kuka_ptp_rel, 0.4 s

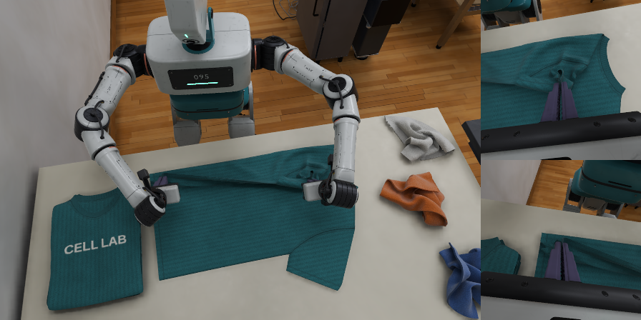R joints 105 14 -117 57 -42 115 -145, 423 -150 853, -66 -7 -75, -10 99 0, 3. L joints 112 34 -123 53 -53 113 -159, 470 336 869, -49 -5 -87, -10 99 0, 5. Torso joints 197. Base. Camera 887 98 1871, -46 1 -89, 6 100 -2

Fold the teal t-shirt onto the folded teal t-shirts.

R: PTP_REL {A1 5.36, A2 -0.74, A3 -5.43, A4 1.29, A5 5.83, A6 -0.06, A7 -1.23}
R: GRIP(1.2)
L: PTP_REL {A1 9.26, A2 0.36, A3 -6.23, A4 4.15, A5 5.53, A6 1.48, A7 1.16}
L: GRIP(4.0)
